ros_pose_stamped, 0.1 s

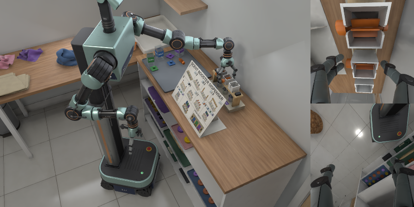R 206 -280 40, 0 -11 -99, 9 99 -11, 126, tips 0 -75 146, 12 74 147, -12 74 147. L 701 265 159, 10 -24 -96, 88 47 -3, 87, tips 0 53 145, 12 -51 147, -12 -51 147. Base. Camera 600 -1161 1315, -19 68 -71, 97 22 -6
right_pose: {position: {x: 0.2059, y: -0.2800, z: 0.0399}, orientation: {x: 0.043, y: 0.997, z: -0.056, w: 0.004}}
right_gripper: {position: 0.1261}
right_thumb: {thumb_x: 0.0000, thumb_y: -0.0749, thumb_z: 0.1456}
right_index: {index_x: 0.0115, index_y: 0.0737, index_z: 0.1467}
right_middle: {middle_x: -0.0115, middle_y: 0.0737, middle_z: 0.1467}
left_pose: {position: {x: 0.7014, y: 0.2655, z: 0.1586}, orientation: {x: 0.509, y: 0.850, z: -0.080, w: 0.106}}
left_gripper: {position: 0.0867}
left_thumb: {thumb_x: 0.0000, thumb_y: 0.0525, thumb_z: 0.1454}
left_index: {index_x: 0.0115, index_y: -0.0511, index_z: 0.1467}
left_middle: {middle_x: -0.0115, middle_y: -0.0514, middle_z: 0.1466}
base: {forward: 0.0000, left: 0.0000, turn_left: 0.000}

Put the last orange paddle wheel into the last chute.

right_pose: {position: {x: 0.2059, y: -0.2798, z: 0.0400}, orientation: {x: 0.043, y: 0.998, z: -0.055, w: 0.004}}
right_index: {index_x: 0.0115, index_y: 0.0736, index_z: 0.1468}
right_middle: {middle_x: -0.0115, middle_y: 0.0736, middle_z: 0.1468}
left_pose: {position: {x: 0.7003, y: 0.2690, z: 0.1740}, orientation: {x: 0.509, y: 0.850, z: -0.080, w: 0.106}}
left_gripper: {position: 0.0876}
left_thumb: {thumb_x: 0.0000, thumb_y: 0.0528, thumb_z: 0.1453}
left_index: {index_x: 0.0115, index_y: -0.0515, index_z: 0.1466}
left_middle: {middle_x: -0.0115, middle_y: -0.0510, middle_z: 0.1465}
